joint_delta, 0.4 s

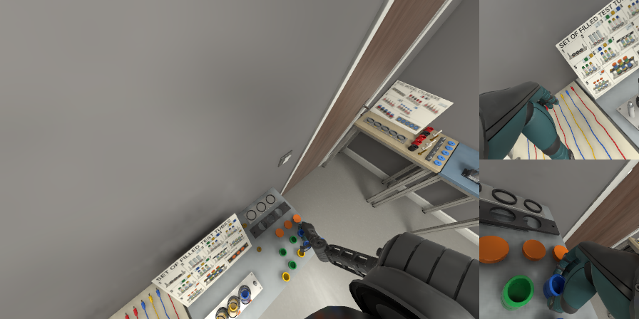R joints -38 29 -16 74 -56 -28 122, 130 -440 23, -1 0 -100, 77 -64 0, 35, tips 15 21 125, 24 70 126, 7 71 125, -10 40 65. L joints -13 87 -87 124 -62 -56 134, 82 367 243, 0 0 -100, -100 2 0, 96, tips 15 12 123, 21 -106 124, 4 -106 125, -13 -107 122. Torso joints 705. Base. Camera 217 -43 1057, 45 -34 -83, -60 -80 0

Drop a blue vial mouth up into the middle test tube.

R448532501600563456450484t502515497i499491498m499493498r500500496 L500499500498500500500500m500500500 T501 B500500500
